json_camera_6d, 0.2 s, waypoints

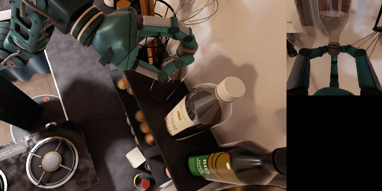R 78 -91 325, 98 2 17, 5 -99 -16, 17, tips 0 -25 151, 20 12 151, -3 2 149. Camera 1093, 13 -35 -93
{"arm": {"position": [0.078, -0.091, 0.325], "rotation": [-0.169, -0.167, 0.971, 0.047, -0.986, -0.162], "gripper": 0.017, "thumb": [0.000, -0.025, 0.151], "index": [0.020, 0.012, 0.151], "middle": [-0.003, 0.002, 0.149]}}

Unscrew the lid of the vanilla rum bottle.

{"arm": {"position": [0.081, -0.089, 0.331], "rotation": [-0.181, -0.165, 0.970, 0.054, -0.986, -0.158], "gripper": 0.015, "thumb": [0.000, 0.002, 0.136], "index": [-0.014, -0.008, 0.127], "middle": [0.026, -0.015, 0.121]}}
